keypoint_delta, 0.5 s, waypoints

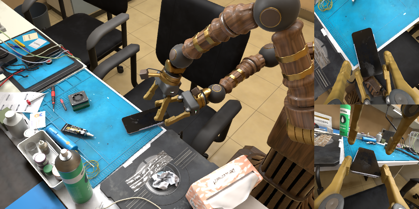R 37 766 640, -92 9 -38, -38 0 93, 75. L 0 716 624, -39 91 -17, -38 1 93, 85. Camera 783, 1 75 66, 100 -2 0

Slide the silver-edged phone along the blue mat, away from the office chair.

R500500500498500504502500496 L489522497499500501499501501
